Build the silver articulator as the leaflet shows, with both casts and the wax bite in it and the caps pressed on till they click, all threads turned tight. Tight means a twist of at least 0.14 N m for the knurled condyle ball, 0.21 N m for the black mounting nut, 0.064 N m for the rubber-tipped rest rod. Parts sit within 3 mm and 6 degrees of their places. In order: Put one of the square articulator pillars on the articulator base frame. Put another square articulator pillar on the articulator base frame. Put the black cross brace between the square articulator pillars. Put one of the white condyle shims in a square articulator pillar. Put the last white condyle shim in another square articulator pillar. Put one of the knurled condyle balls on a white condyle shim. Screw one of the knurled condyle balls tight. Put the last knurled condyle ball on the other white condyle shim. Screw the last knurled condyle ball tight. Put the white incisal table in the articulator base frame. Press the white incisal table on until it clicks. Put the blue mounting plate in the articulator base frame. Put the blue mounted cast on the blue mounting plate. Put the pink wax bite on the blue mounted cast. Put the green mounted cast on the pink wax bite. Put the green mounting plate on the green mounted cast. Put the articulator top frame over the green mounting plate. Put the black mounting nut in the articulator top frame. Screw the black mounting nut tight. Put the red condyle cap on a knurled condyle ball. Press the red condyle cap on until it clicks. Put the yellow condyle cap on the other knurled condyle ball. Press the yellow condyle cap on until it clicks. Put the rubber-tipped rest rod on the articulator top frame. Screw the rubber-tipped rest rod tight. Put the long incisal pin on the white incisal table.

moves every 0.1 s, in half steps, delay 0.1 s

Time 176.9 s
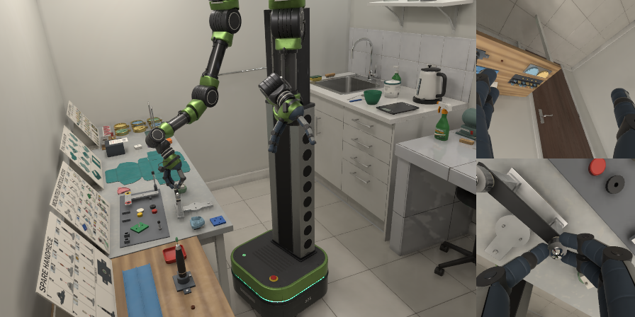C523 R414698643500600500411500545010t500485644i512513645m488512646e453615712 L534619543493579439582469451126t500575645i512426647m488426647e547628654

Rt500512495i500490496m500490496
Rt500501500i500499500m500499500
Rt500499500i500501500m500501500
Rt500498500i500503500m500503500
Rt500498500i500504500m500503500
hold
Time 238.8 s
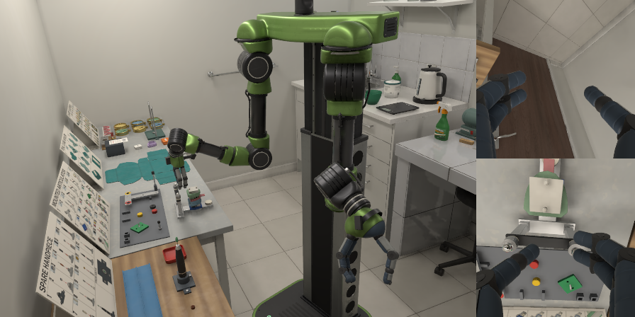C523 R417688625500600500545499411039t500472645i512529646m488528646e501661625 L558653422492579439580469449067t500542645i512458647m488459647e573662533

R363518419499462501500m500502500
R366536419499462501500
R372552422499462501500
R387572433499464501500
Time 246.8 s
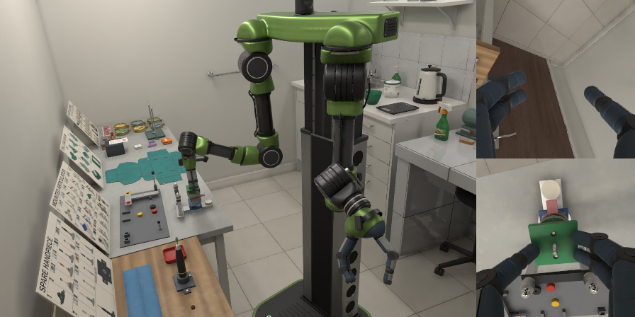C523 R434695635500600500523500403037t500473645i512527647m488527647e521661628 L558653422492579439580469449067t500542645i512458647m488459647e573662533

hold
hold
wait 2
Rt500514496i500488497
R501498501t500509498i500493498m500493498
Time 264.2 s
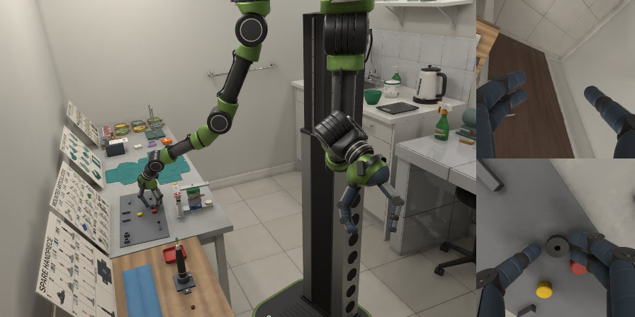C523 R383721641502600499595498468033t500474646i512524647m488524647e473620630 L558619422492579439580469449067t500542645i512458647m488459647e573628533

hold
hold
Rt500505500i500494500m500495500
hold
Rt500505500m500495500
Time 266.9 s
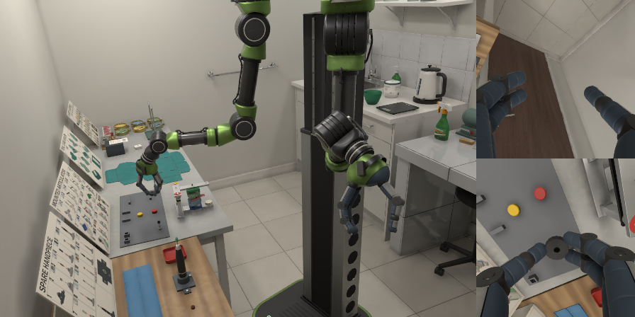C523 R395688611501600500600499496019t500481645i512517647m488517646e498627624 L558619422492579439580469449067t500542645i512458647m488459647e573628533

R558464347499466501500
R559472345499466501500
R559476345497466500500
R557480350499466499500
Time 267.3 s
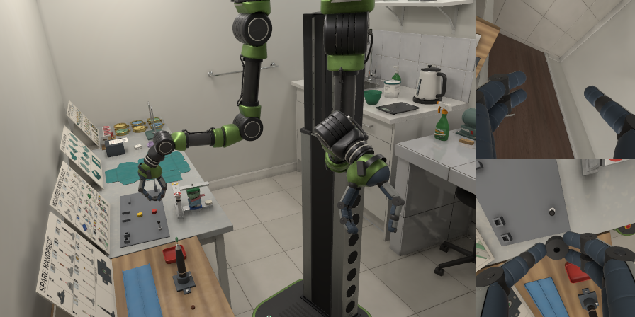C523 R404682585500600501599500516019t500481645i512517647m488517646e501627622 L558619422492579439580469449067t500542645i512458647m488459647e573628533

R554486358499466499500
R546492379500466500500
R537496404499468501500
R522496442497478500500
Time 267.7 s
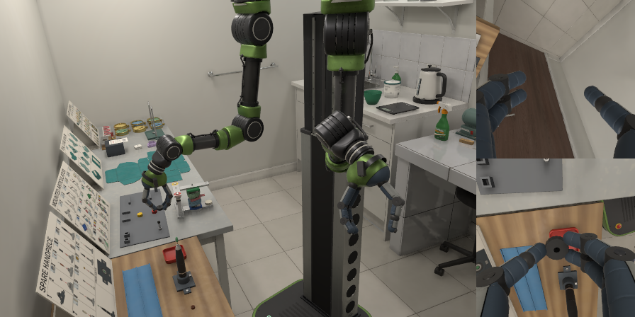C523 R413680562500600501594500535019t500481645i512517647m488517646e499627618 L558619422492579439580469449067t500542645i512458647m488459647e573628533

R513498472
hold
hold
hold
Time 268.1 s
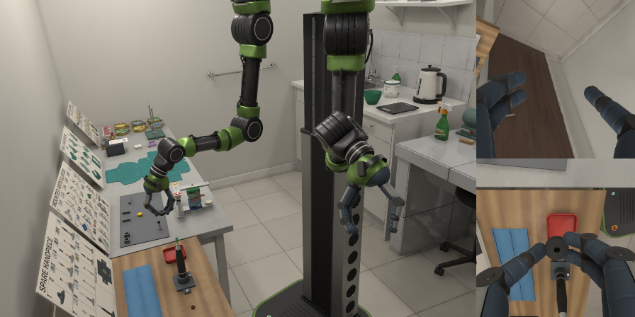C523 R415680556500600500591500542019t500481645i512517647m488517646e499627617 L558619422492579439580469449067t500542645i512458647m488459647e573628533

hold
hold
hold
R500500503
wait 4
B496495497
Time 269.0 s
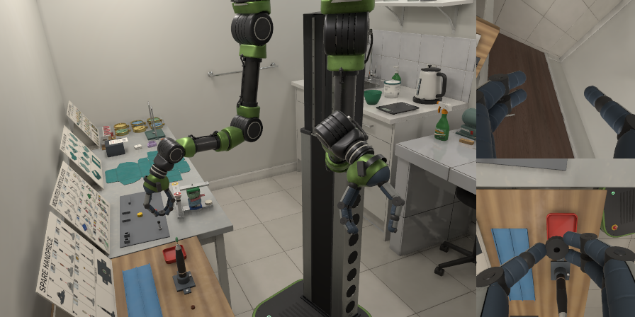C523 R415680557500600500591500542019t500481645i512517647m488517646e499627617 L558619422492579439580469449067t500542645i512458647m488459647e573628533

B490488492
R501498507 B483479487
B476471482
B469463478
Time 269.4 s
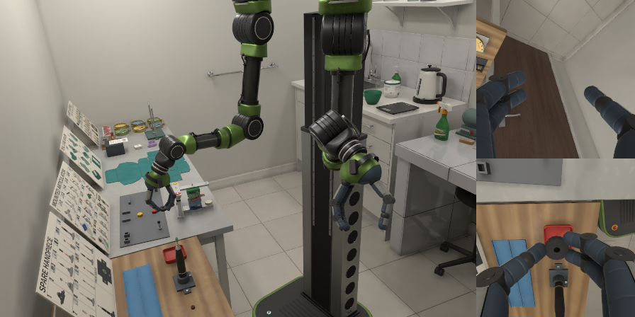C523 R415680572500600500592500538019t500481645i512517647m488517646e501627631 L553620431490579440579469446067t500542645i512458647m488459647e572628544

B464457475
B461453472
B459451469
B458451469
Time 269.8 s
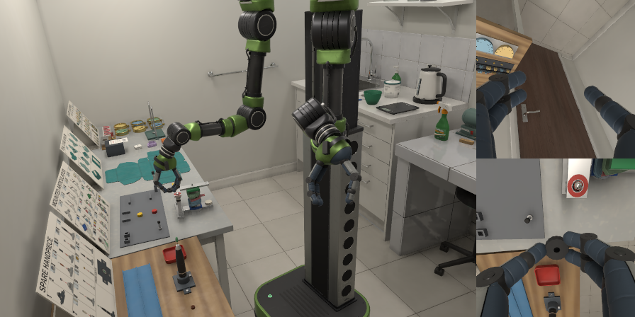C523 R416680611500600500595500530019t500481645i512517647m488517646e507627661 L543619460484579440574469440067t500542645i512458647m488459647e570628569

B458451469
B459452470
B462456472
B467461476
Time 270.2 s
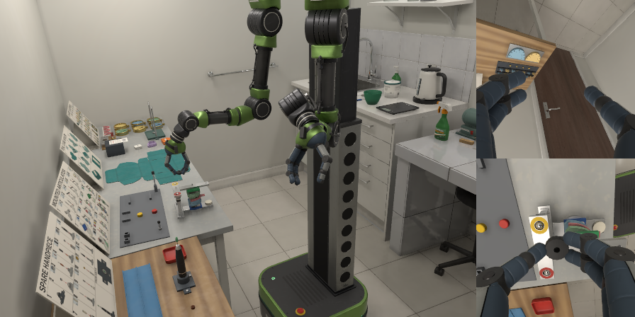C523 R422680651500600500598500522019t500481645i512517647m488517646e517627692 L534619489479579442568469434067t500542645i512458647m488459647e571628594

B472467480
B479474484
B486482488
B493491494
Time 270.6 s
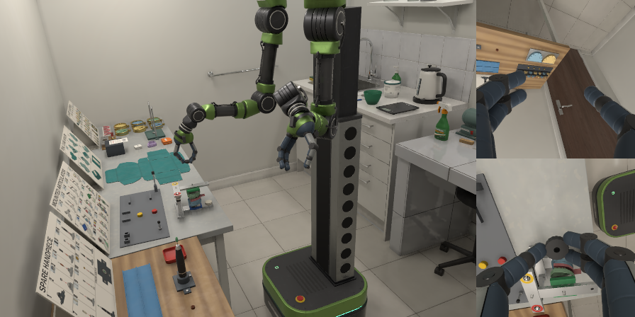C523 R427680674500600499599500517019t500481645i512517647m488517646e523627710 L530619507476578443565469430067t500542645i512458647m488459647e573628609

hold
hold
hold
hold
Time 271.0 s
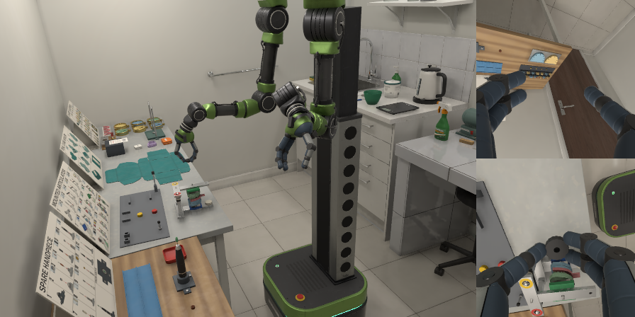C523 R426680673500600500599500516019t500481645i512517647m488517646e524627710 L530620506476579443564469430067t500542645i512458647m488459647e573628610

hold
hold
hold
hold
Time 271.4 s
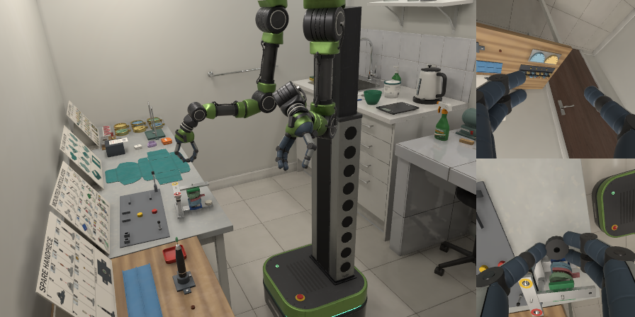C523 R427680674500600500599500516019t500481645i512517647m488517646e524627710 L530619507476579443564469430067t500542645i512458647m488459647e573628610

hold
R504498483500520500500
R508498468500544500500
R514498450500570500500
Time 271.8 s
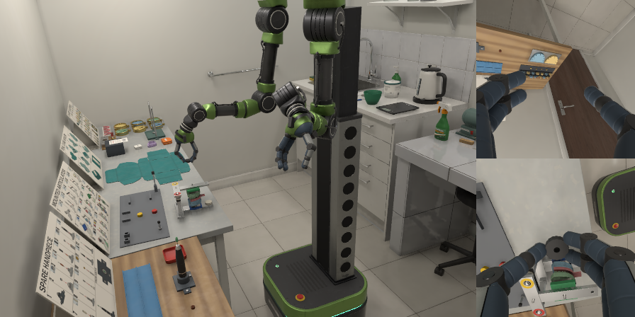C523 R427680672500600500600500507019t500481645i512517647m488517646e523627709 L530619506476579443564469430067t500542645i512458647m488459647e573628610

R513498440500590500500
R513500434500606503500
R512500430500618503500
R513500431500624503500
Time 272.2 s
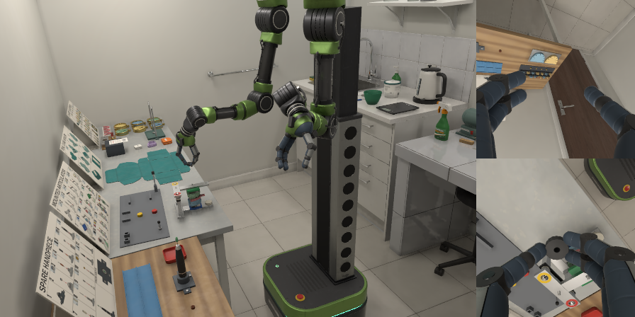C523 R430680661500600499587499451019t500481645i512517647m488517646e516624702 L530619506476579443564469430067t500542645i512458647m488459647e573628610

R511500433499626501500
R513502440493624507500
R514502444484622512500
R515504451474618519500
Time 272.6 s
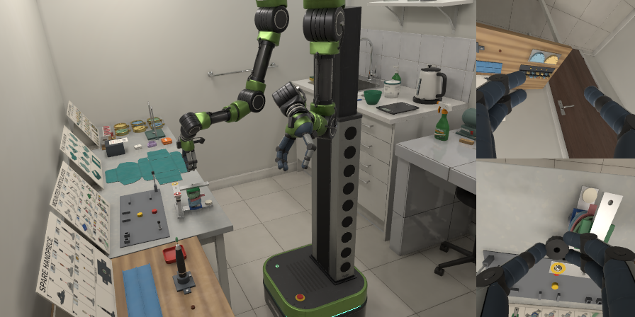C523 R431681650495600496533498406019t500481645i512517647m488517646e507619690 L530619506476579443564469430067t500542645i512458647m488459647e573628610

R513504455464616522500
R513508458457612521500
R512510459451612515500
R510514461453614502500
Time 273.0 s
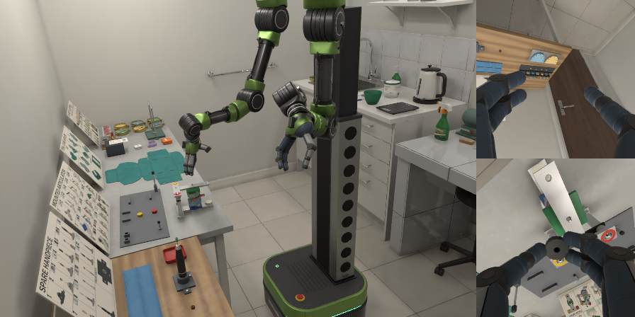C523 R433682641476595483469476408019t500481645i512517647m488517646e507619690 L530619506476579443564469430067t500542645i512458647m488459647e573628610

R509518465459612488500
R504518472482600468500
R500518479503582453500
R496514484518558451500
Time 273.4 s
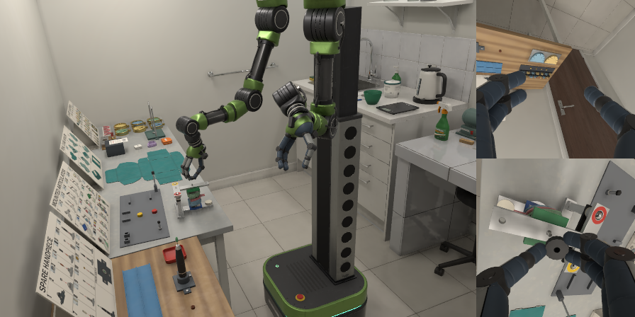C523 R434686636478596485420473446019t500481645i512517647m488517646e500615687 L530619506476579443564469430067t500542645i512458647m488459647e573628610

R498514491523536457500
R500510497520520468500
R501504501512510481500
R504500504
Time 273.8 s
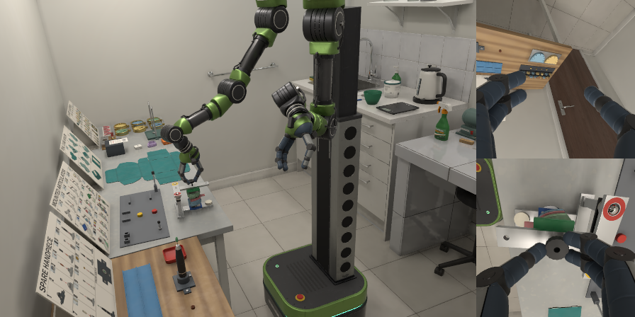C523 R434689634497600499409497459019t500481645i512517647m488517646e484600676 L530619506476579443564469430067t500542645i512458647m488459647e573628610

hold
hold
hold
hold
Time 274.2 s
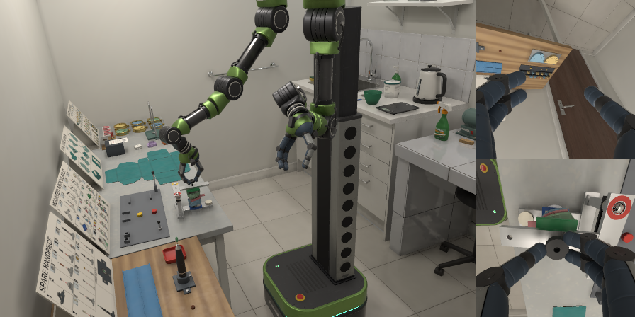C523 R434689635498600499409498460019t500481645i512517647m488517646e483599676 L530619506476579443564469430067t500542645i512458647m488459647e573628610

R503500503
R504500504501498501500
R505504506
R504506504
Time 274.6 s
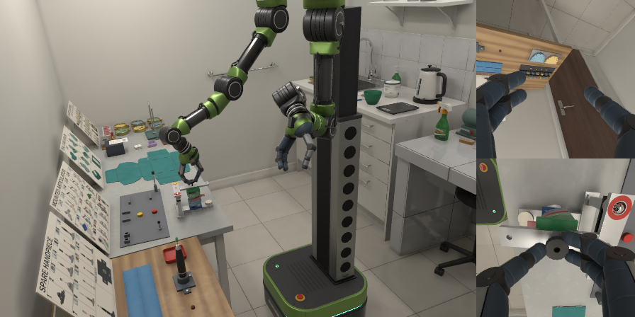C523 R434689635498600500409498459019t500481645i512517647m488517646e484599676 L530619506476579443564469430067t500542645i512458647m488459647e573628610

R503508503501500501500
R501508501
R503508503
R503508503
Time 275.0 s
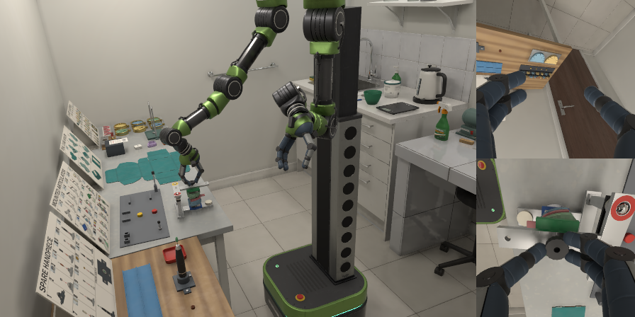C523 R434691635497600501409498459019t500481645i512517647m488517646e482597674 L530619506476579443564469430067t500542645i512458647m488459647e573628610

R503506503
hold
hold
hold
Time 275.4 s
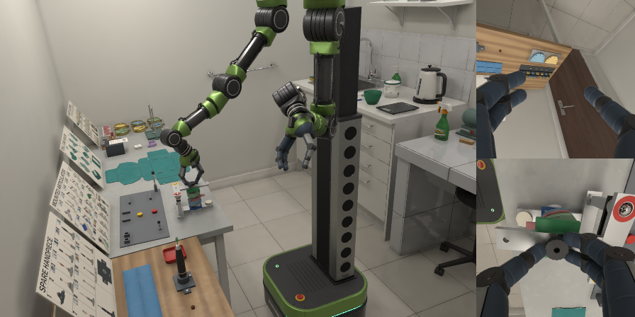C523 R434692635497600501409497459018t500481645i512517647m488517646e482596674 L530619506476579443564469430067t500542645i512458647m488459647e573628610

hold
R503500503500548500500i500490496m500491497
R503500503499596501500t500512496i500489496m500490497
R503500503500632500500
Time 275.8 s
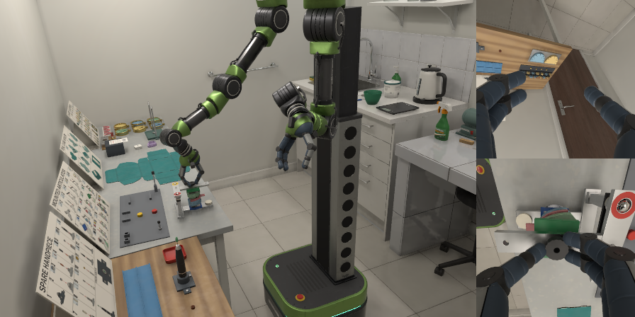C523 R434692635496600501402497480018t500481645i512516646m488517646e483599676 L530619506476579443564469430067t500542645i512458647m488459647e573628610

R503500503500644500500
R503500503499648499500
R503500503497648500500
R501500501497648500500
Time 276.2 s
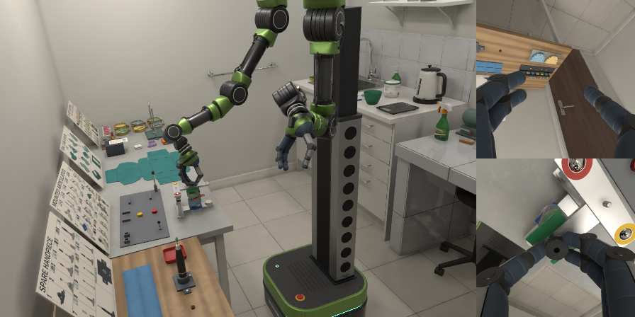C523 R434692635498600504420496559018t500481645i512516646m488517646e491610687 L530619506476579443564469430067t500542645i512458647m488459647e573628610

R501500501497648500500
R501500501497648500500
R501500501497648500500
R501500501497644500500
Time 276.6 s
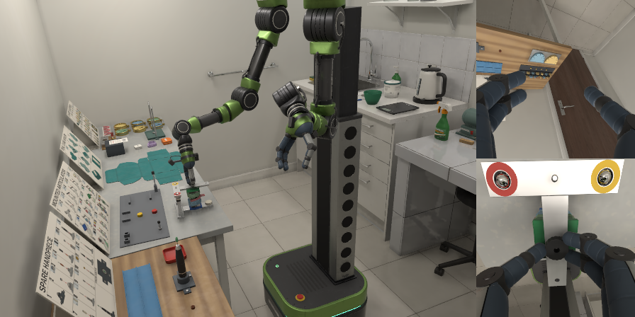C523 R434692635502600505492496600018t500481645i512516646m488517646e503619695 L530619506476579443564469430067t500542645i512458647m488459647e573628610

R501500501499638501500
R500500503497616503500
R501500501498586504500
R501500501497552503500
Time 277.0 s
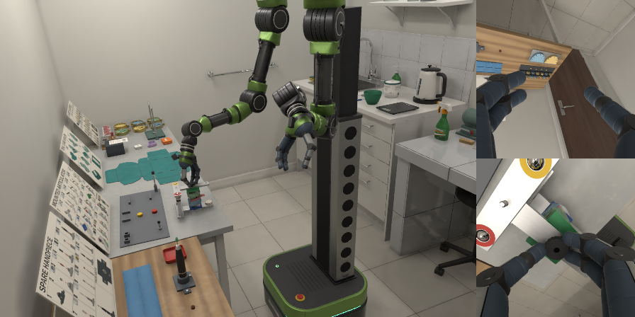C523 R433692635504600502558496581018t500481645i512516646m488517646e511622698 L530619506476579443564469430067t500542645i512458647m488459647e573628610

R501500501499526501500
hold
hold
hold
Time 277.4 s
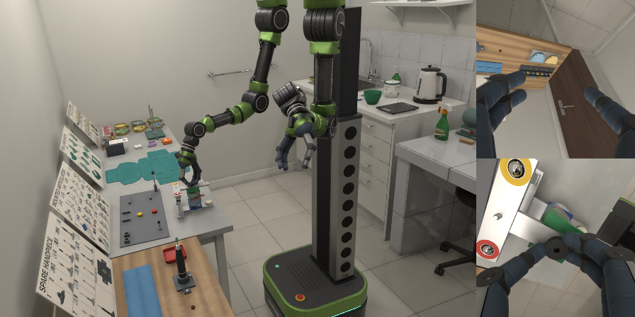C523 R433692635504600501567497574018t500481645i512516646m488517646e512623698 L530619506476579443564469430067t500542645i512458647m488459647e573628610

R501496501501498501500t500510496i500491497m500491497
R501494501501490501500t500504499i500496499m500496499
R503492503500456503500t500499500i500501500m500501500
R503492503499418501500t500498500i500502500m500502500 L503498503
R504492502499384501500t500497500i500503500m500503500
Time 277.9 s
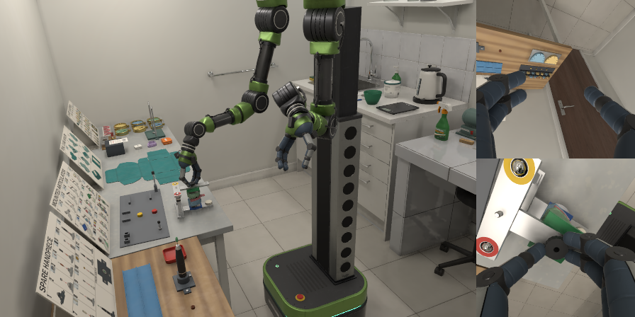C523 R434691635503600502556497583021t500480646i512518647m488518647e512622698 L530619506476579443564469430067t500542645i512458647m488459647e573628610

R503494500499366501500i500503500m500503500
R503496500496358501500t500498500
R500498500496356501500i500502500m500502500
R501498501496356498500m500502500
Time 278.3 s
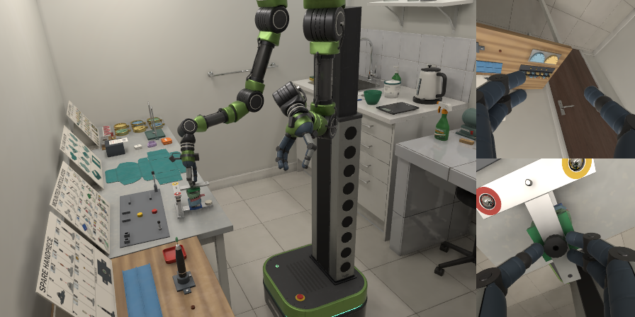C523 R434691635500600503483497599027t500477646i512521647m488521647e502618695 L530619506476579443564469430067t500542645i512458647m488459647e573628610

R503498500499354499500i500501500
R504496502500354497500
R504496502500354497500
R504496504500356497500
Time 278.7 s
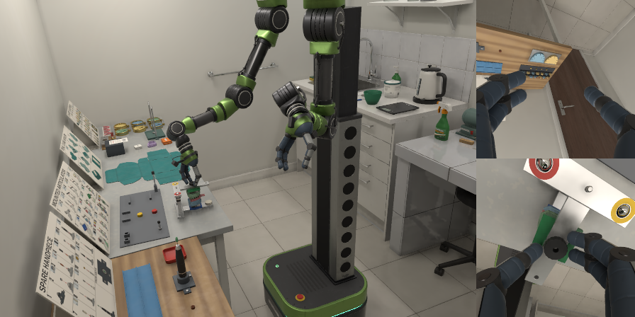C523 R434691635497600501415497552029t500476646i512522647m488522647e490609686 L530619506476579443564469430067t500542645i512458647m488459647e573628610

R504496504500356497500
R505496506501356499500
R505494506503354500500
R504496507503354500500
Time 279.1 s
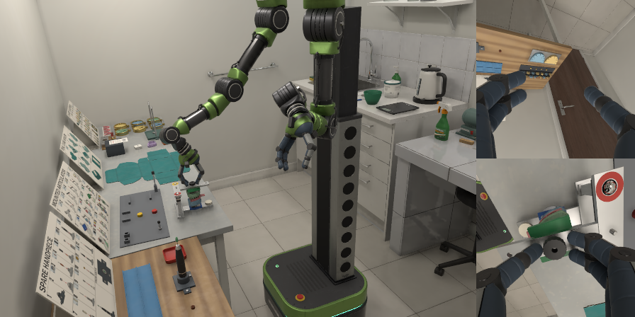C523 R434691635498600498404497471029t500476646i512522647m488522647e483598676 L530619506476579443564469430067t500542645i512458647m488459647e573628610

R503496506503354500500
R503498506503356500500
R501496504503356503500
R500498506503356503500
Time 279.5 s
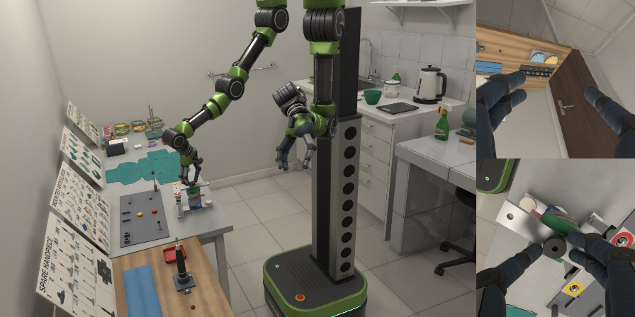C523 R434691635500600497458497409029t500476646i512522647m488522647e488601673 L530619506476579443564469430067t500542645i512458647m488459647e573628610

R500498506503354503500
R500498506501354504500
R498498504500354503500
R500498503500354503500
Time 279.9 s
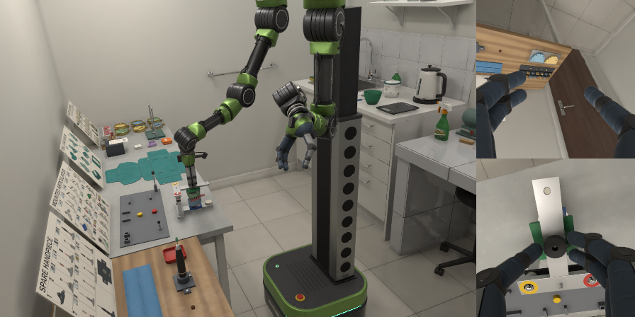C523 R434691635502600497540497408029t500476646i512522647m488522647e501613680 L530619506476579443564469430067t500542645i512458647m488459647e573628610

R499498501500354503500
R500498503498354504500
R499498501498356504500
R499498501497360506500
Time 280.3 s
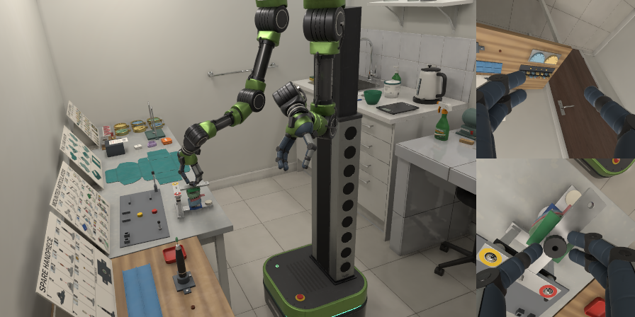C523 R434691635504600500595496470029t500476646i512522647m488522647e511620690 L530619506476579443564469430067t500542645i512458647m488459647e573628610

R499498501496366504500
R496498501496392504500
R496498501496434504500
hold
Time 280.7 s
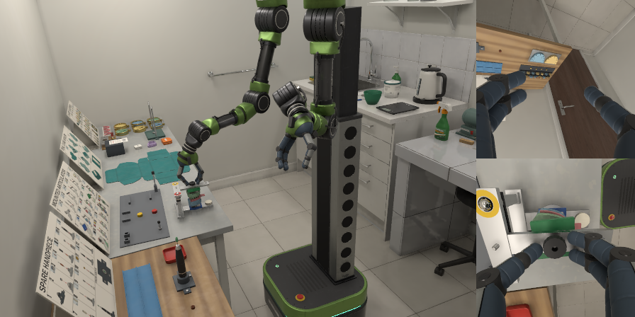C523 R434691635503600502591497541029t500476646i512522647m488522647e514623697 L530619506476579443564469430067t500542645i512458647m488459647e573628610

hold
hold
hold
R503498500499504501500t500505500i500495500m500495500
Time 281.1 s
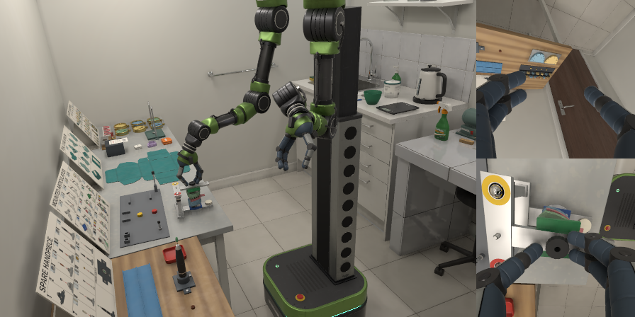C523 R433691635502600501588498547029t500476646i512522647m488522647e514623697 L530619506476579443564469430067t500542645i512458647m488459647e573628610

R503498500499512501500i500494500
R503500503500544500500t500505500m500494500
R503500503500580500500t500505500i500499500m500494500
R503500503500612500500t500502499i500498499m500498499
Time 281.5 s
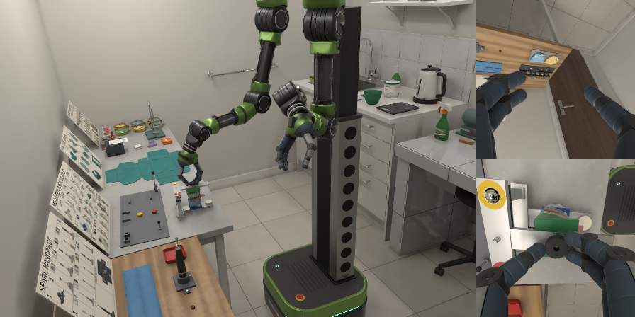C523 R434691635502600500596498527021t500480646i512518647m488518647e514623696 L530619506476579443564469430067t500542645i512458647m488459647e573628610

R501500501500632500500t500507497i500495498m500495498
R500500503501642501500t500512495i500491497m500492497
R500498503501646501500t500514494i500490496m500490496
R500498503501648501500t500513495
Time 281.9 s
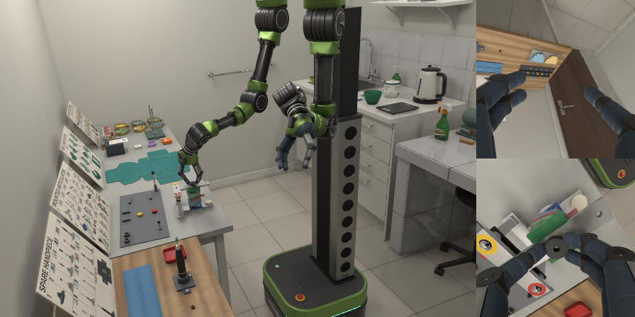C523 R434691635502600498587497451019t500481645i512517646m488517647e509619687 L530619506476579443564469430067t500542645i512458647m488459647e573628610

R501498504503648500500
R503496503503648500500i500490497
R503496503501646499500
R503496503501646499500
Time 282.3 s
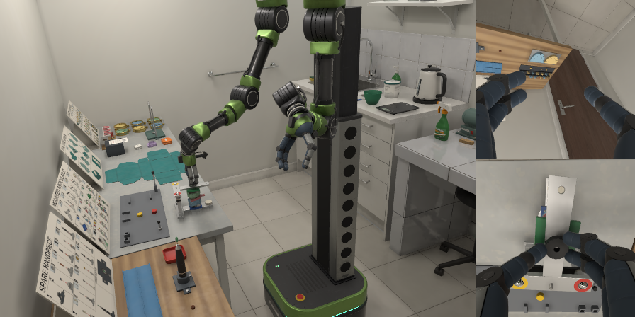C523 R434691635499600497520497402018t500482645i512517646m488517646e497609677 L530619506476579443564469430067t500542645i512458647m488459647e573628610

R504496504500646497500
R504496504500648497500
R506496503499648496500
R506496503499648496500
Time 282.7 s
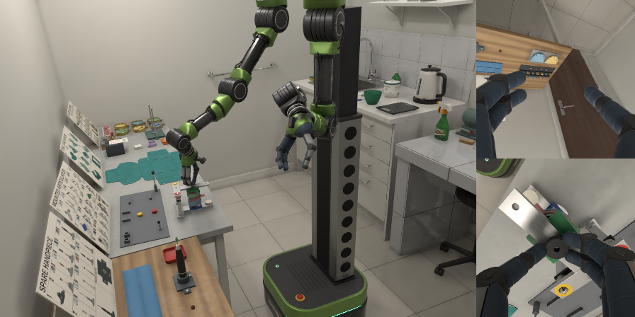C523 R434691635497600498439497421018t500482645i512517646m488517646e485599672 L530619506476579443564469430067t500542645i512458647m488459647e573628610

R504496502499648496500
R504496502497648497500
R503498503497648497500
R504498502496648498500
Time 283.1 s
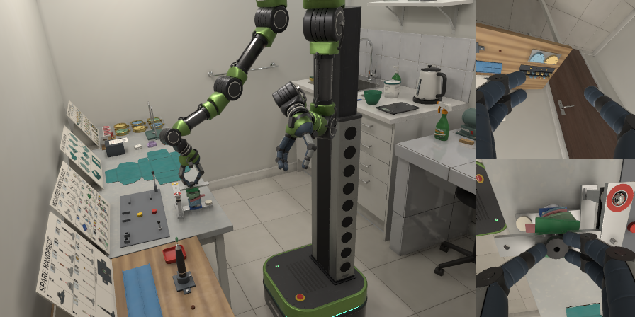C523 R434691635496600501400497495018t500482645i512517646m488517646e484602679 L530619506476579443564469430067t500542645i512458647m488459647e573628610

R503498500496648498500
R503498500496648498500
R503498500496648498500
R503498500494648500500
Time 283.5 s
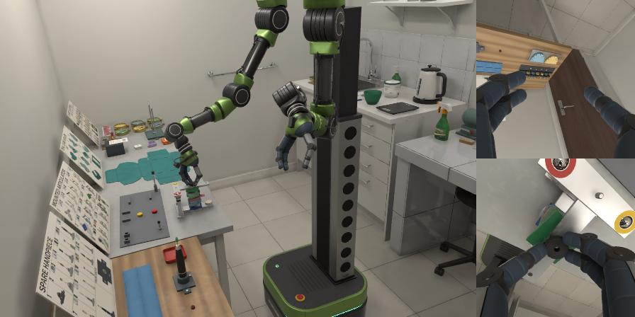C523 R434691635498600503431496572018t500482645i512517646m488517646e494613690 L530619506476579443564469430067t500542645i512458647m488459647e573628610

R503498500496648501500
R501498501496648501500
R501498501496648501500
R500498500496640504500
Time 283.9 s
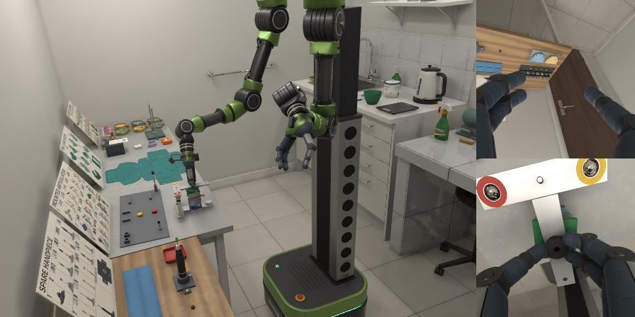C523 R434691635501600504510496599018t500482645i512517646m488517646e507621697 L530619506476579443564469430067t500542645i512458647m488459647e573628610

R500498500496630504500
R501496499496596504500
hold
R499498499497522503500
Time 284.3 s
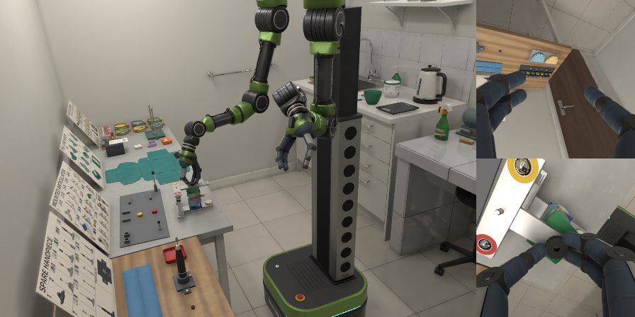C523 R434691635502600501565498576018t500482645i512517646m488517646e514623698 L530619506476579443564469430067t500542645i512458647m488459647e573628610

R500498500
hold
hold
R501498501501498501500t500508498i500493498m500493498
R501496501501490501500t500502500i500498500m500498500
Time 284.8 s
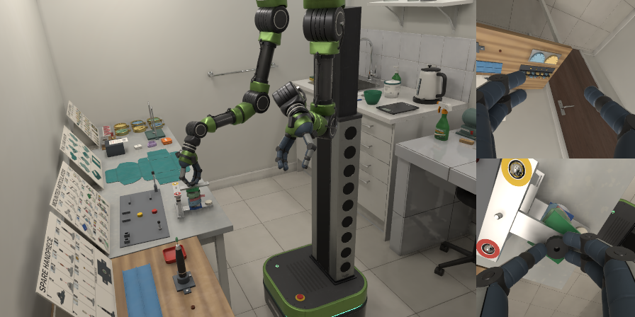C523 R434691635501600501567499574018t500482645i512517646m488517646e514623698 L530619506476579443564469430067t500542645i512458647m488459647e573628610

R503496503500456500500t500499500i500501500m500501500
R503496503500418500500t500498500i500502500m500503500
R501496501500386500500t500498499i500503499
R503496500500368500500m500503500
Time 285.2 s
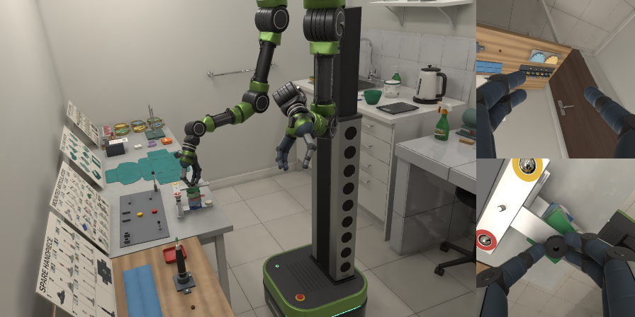C523 R434691635501600502543498590023t500479645i512519647m488519647e511622698 L530619506476579443564469430067t500542645i512458647m488459647e573628610

R503496500497358500500t500499499i500502500
R501496499497354500500
R500496500499354499500
R501498501499354499500i500502500
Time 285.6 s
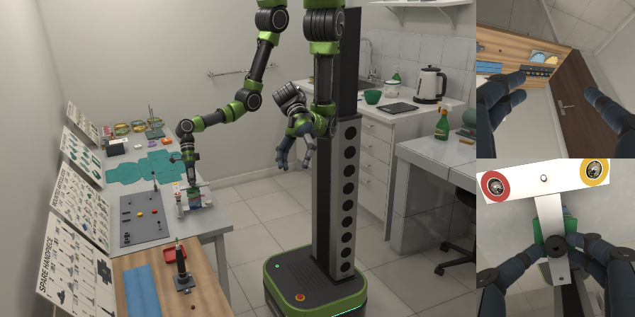C523 R434691635498600502463497593026t500477644i512521647m488521647e500617693 L530619506476579443564469430067t500542645i512458647m488459647e573628610

R503498503500356497500t500500501m500501500
R506496503500356497500
R506496503501356499500
R504496504501356499500
